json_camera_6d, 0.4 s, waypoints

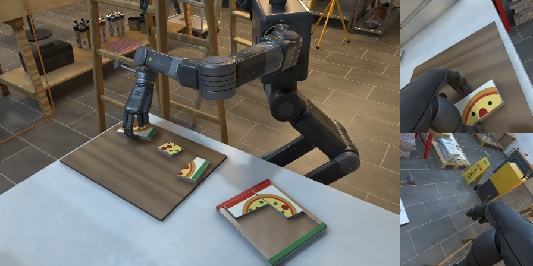R -131 -417 1176, 1 82 58, -100 0 1, 96, tips 15 -12 123, 21 106 124, 4 106 125, -13 107 122, -28 104 102. L -202 -17 1109, 1 82 57, 30 -55 78, 64, tips 15 -7 124, 24 -86 125, 7 -86 125, -10 -40 66, -21 -39 59. Base. Camera 654, 0 -82 -57
{"right": {"position": [-0.131, -0.417, 1.176], "rotation": [-0.010, 0.577, -0.816, -1.000, -0.001, 0.012], "gripper": 0.096, "thumb": [0.015, -0.012, 0.123], "index": [0.021, 0.106, 0.124], "middle": [0.004, 0.106, 0.125], "ring": [-0.013, 0.107, 0.122], "little": [-0.028, 0.104, 0.102]}, "left": {"position": [-0.202, -0.017, 1.109], "rotation": [-0.954, -0.167, 0.249, 0.300, -0.546, 0.782], "gripper": 0.064, "thumb": [0.015, -0.007, 0.124], "index": [0.024, -0.086, 0.125], "middle": [0.007, -0.086, 0.125], "ring": [-0.010, -0.040, 0.066], "little": [-0.021, -0.039, 0.059]}, "base": [0.000, 0.000, 0.000]}

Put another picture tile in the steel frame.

{"right": {"position": [-0.131, -0.417, 1.176], "rotation": [-0.010, 0.577, -0.816, -1.000, -0.001, 0.012], "gripper": 0.096, "thumb": [0.015, -0.012, 0.123], "index": [0.021, 0.106, 0.124], "middle": [0.004, 0.106, 0.125], "ring": [-0.013, 0.107, 0.122], "little": [-0.028, 0.104, 0.102]}, "left": {"position": [-0.201, -0.011, 1.114], "rotation": [-0.954, -0.168, 0.250, 0.301, -0.547, 0.781], "gripper": 0.035, "thumb": [0.016, -0.022, 0.123], "index": [0.024, -0.077, 0.124], "middle": [0.007, -0.077, 0.124], "ring": [-0.010, -0.040, 0.064], "little": [-0.021, -0.039, 0.059]}, "base": [0.000, 0.000, 0.000]}
